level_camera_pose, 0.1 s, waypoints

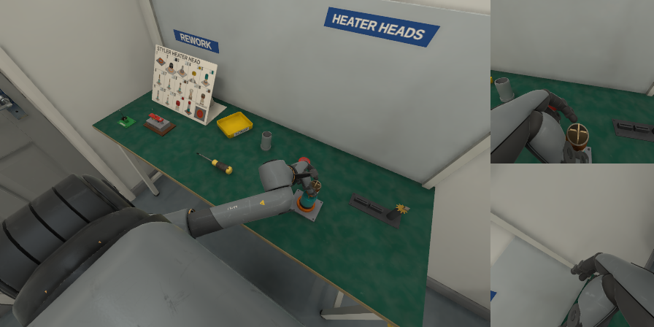R 508 278 106, -27 20 94, 92 34 19, 96, tips 17 -13 122, 29 106 123, 6 107 125, -18 107 121. L 227 570 354, 62 76 -20, -18 -11 -98, 31, tips 17 -14 124, 26 -78 125, 6 -44 72, -13 -40 65. Base. Head 35 52. Camera 716, 0 79 61, 100 0 0
R627569276473520594592534519096t500500500i500500500m500500500r500500500 L557643339562576480482489402031t500500500i500500500m500500500r500500500 B500500500 E500500

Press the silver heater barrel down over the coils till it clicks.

L553634340562576480482489402030i500501500m500500503r500500501 E496499
